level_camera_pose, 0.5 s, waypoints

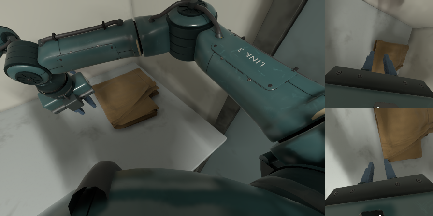R -242 339 301, 0 94 33, 80 -20 56, 30. L -369 339 471, 24 85 46, 72 -47 50, 28. Base. Head -20 49. Camera 1319, 0 75 66, 100 0 0
R440585325500594533580480556030 L408585368524585546572453550028 B500500500 E500500

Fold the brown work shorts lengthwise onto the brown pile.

R441572324498596529581484556030 L409572366516590541576462553028 E500499
